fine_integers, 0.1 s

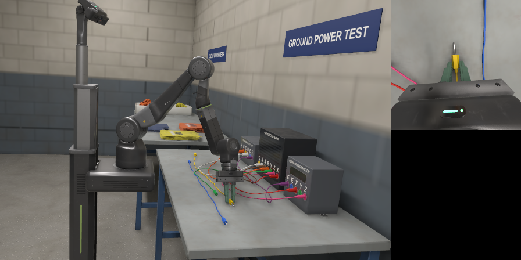R 480 -288 855, 1 -35 -94, -100 -2 -1, 17. Base. Camera 84 -1546 1370, 18 97 -17, 98 -17 7
47992,-28833,85500,20496,-20111,3769,1656,0,0,0

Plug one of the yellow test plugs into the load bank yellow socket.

48021,-28441,86692,20499,-20109,3770,0,2,4,1
